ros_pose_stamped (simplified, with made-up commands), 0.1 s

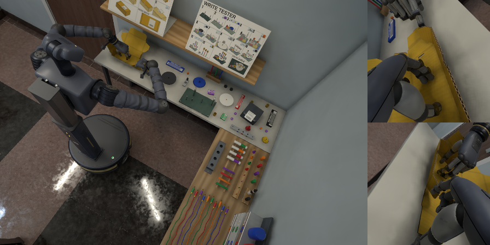R 499 -172 835, 23 5 -97, 12 99 8, 70, tips 15 -12 123, 15 102 124, 6 43 74, -10 41 66, -22 39 59. L 548 21 818, 11 0 -99, -7 100 -1, 43, tips 15 -17 124, 24 -74 125, 6 -75 125, -10 -40 66, -22 -39 60. Base. Camera -424 -790 2324, 42 9 -90, 44 -89 12
right_pose: {position: {x: 0.4993, y: -0.1715, z: 0.8354}, orientation: {x: 0.065, y: 0.991, z: 0.034, w: 0.113}}
right_gripper: {position: 0.0696}
right_thumb: {thumb_x: 0.0148, thumb_y: -0.0119, thumb_z: 0.1230}
right_index: {index_x: 0.0152, index_y: 0.1020, index_z: 0.1244}
right_middle: {middle_x: 0.0058, middle_y: 0.0432, middle_z: 0.0741}
right_ring: {ring_x: -0.0097, ring_y: 0.0406, ring_z: 0.0662}
right_little: {little_x: -0.0216, little_y: 0.0386, little_z: 0.0594}
left_pose: {position: {x: 0.5479, y: 0.0212, z: 0.8180}, orientation: {x: -0.035, y: 0.998, z: -0.003, w: 0.055}}
left_gripper: {position: 0.0425}
left_thumb: {thumb_x: 0.0145, thumb_y: -0.0173, thumb_z: 0.1243}
left_index: {index_x: 0.0235, index_y: -0.0743, index_z: 0.1251}
left_middle: {middle_x: 0.0059, middle_y: -0.0754, middle_z: 0.1248}
left_ring: {ring_x: -0.0099, ring_y: -0.0403, ring_z: 0.0662}
left_little: {little_x: -0.0216, little_y: -0.0391, little_z: 0.0597}
base: {forward: 0.0000, left: 0.0000, turn_left: 0.000}

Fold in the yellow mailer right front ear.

right_pose: {position: {x: 0.5204, y: -0.1515, z: 0.8379}, orientation: {x: 0.027, y: 0.995, z: 0.052, w: 0.079}}
right_gripper: {position: 0.0761}
right_thumb: {thumb_x: 0.0148, thumb_y: -0.0117, thumb_z: 0.1233}
right_index: {index_x: 0.0164, index_y: 0.1136, index_z: 0.1197}
right_middle: {middle_x: 0.0058, middle_y: 0.0430, middle_z: 0.0748}
right_ring: {ring_x: -0.0098, ring_y: 0.0407, ring_z: 0.0662}
right_little: {little_x: -0.0214, little_y: 0.0386, little_z: 0.0592}
left_pose: {position: {x: 0.5478, y: 0.0222, z: 0.8016}, orientation: {x: -0.035, y: 0.998, z: 0.008, w: 0.052}}
left_gripper: {position: 0.0512}
left_thumb: {thumb_x: 0.0155, thumb_y: -0.0178, thumb_z: 0.1243}
left_index: {index_x: 0.0255, index_y: -0.0931, index_z: 0.1260}
left_ring: {ring_x: -0.0100, ring_y: -0.0404, ring_z: 0.0662}
left_little: {little_x: -0.0210, little_y: -0.0388, little_z: 0.0590}
base: {forward: 0.0000, left: 0.0000, turn_left: 0.001}
